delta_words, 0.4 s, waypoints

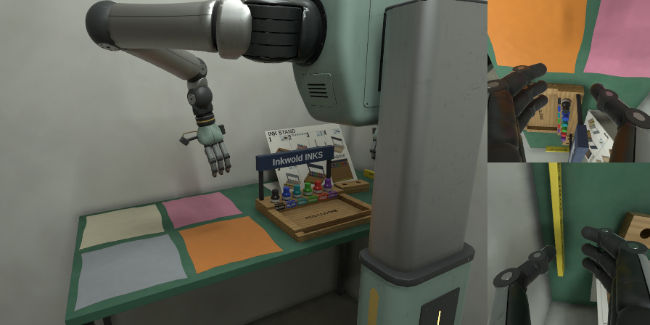R 618 360 1335, 11 99 4, -87 12 -47, 31, tips 0 -25 145, 23 24 147, 0 24 147, -23 24 147. L -99 276 975, 16 99 7, -41 0 91, 54, tips 0 37 145, 23 -35 147, 0 -35 146, -23 -35 146. Base. Camera 490, -1 26 97, 100 3 0

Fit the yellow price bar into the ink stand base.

R right 23 down 51 away 10 tipaway 1 cw 4 open 1t500500500i500500500m500500500r500500500 L down 1 close 1t500500500i500500500m500500500r500500500 B500500500
